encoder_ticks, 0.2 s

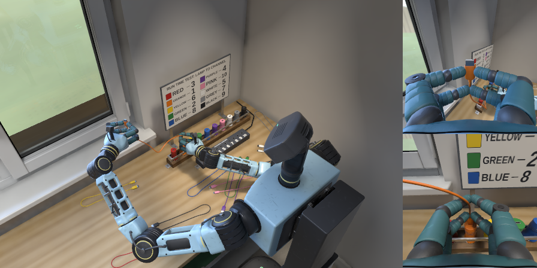R joints 29 0 -43 82 -45 -49 154, 665 -16 142, 99 0 -16, 0 -100 -1, 0, tips 19 -3 132, 19 8 132, -19 8 132, -19 -8 132. L joints 51 46 -13 82 115 -61 43, 619 256 432, 56 -83 0, -83 -56 0, 10, tips 19 13 108, 19 -13 108, -19 -6 109, -19 6 109. Torso joints 677. Base. Camera -286 624 1294, 56 -44 -70, -64 -77 -2
2377,2053,1560,2982,1535,1492,3804,0,19,-3,132,19,8,132,-19,8,132,-19,-8,132,2634,2577,1905,2979,3358,1354,2540,10,19,13,108,19,-13,108,-19,-6,109,-19,6,109,677,0,0,2048

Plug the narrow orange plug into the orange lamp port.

2377,2052,1560,2962,1527,1504,3819,1,19,9,126,19,-11,123,-19,-10,123,-19,11,123,2637,2574,1903,2974,3357,1353,2538,0,19,11,107,19,-10,106,-19,-2,106,-19,2,106,676,0,0,2048
